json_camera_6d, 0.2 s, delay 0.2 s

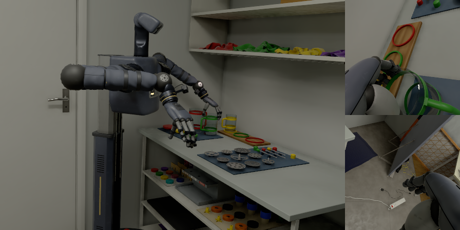R 33 89 1291, -6 98 19, 68 18 -71, 96, tips 15 -12 123, 21 106 124, 4 106 125, -13 107 122, -28 104 102. L 251 16 2355, -5 98 18, -95 -11 28, 84, tips 15 3 125, 21 -96 125, 4 -96 125, -13 -91 121, -28 -93 108. Base. Camera 565, 5 -98 -19
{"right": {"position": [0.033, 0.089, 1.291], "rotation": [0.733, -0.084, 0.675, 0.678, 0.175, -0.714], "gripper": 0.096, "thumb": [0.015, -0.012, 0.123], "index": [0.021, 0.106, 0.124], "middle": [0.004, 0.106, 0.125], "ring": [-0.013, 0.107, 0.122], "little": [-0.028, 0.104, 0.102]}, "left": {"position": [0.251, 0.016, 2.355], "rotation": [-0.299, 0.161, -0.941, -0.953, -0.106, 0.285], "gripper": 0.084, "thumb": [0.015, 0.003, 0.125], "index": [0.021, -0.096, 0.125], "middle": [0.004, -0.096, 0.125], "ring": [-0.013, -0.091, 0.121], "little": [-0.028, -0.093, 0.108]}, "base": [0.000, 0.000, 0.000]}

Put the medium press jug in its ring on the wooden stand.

{"right": {"position": [0.033, 0.089, 1.290], "rotation": [0.733, -0.085, 0.675, 0.678, 0.176, -0.714], "gripper": 0.096, "thumb": [0.015, -0.012, 0.123], "index": [0.021, 0.106, 0.124], "middle": [0.004, 0.106, 0.125], "ring": [-0.013, 0.107, 0.122], "little": [-0.028, 0.104, 0.102]}, "left": {"position": [0.272, -0.061, 2.347], "rotation": [-0.298, 0.161, -0.941, -0.953, -0.107, 0.283], "gripper": 0.069, "thumb": [0.016, -0.015, 0.127], "index": [0.020, -0.082, 0.127], "middle": [0.004, -0.090, 0.125], "ring": [-0.013, -0.088, 0.121], "little": [-0.028, -0.093, 0.108]}, "base": [0.000, 0.000, 0.000]}
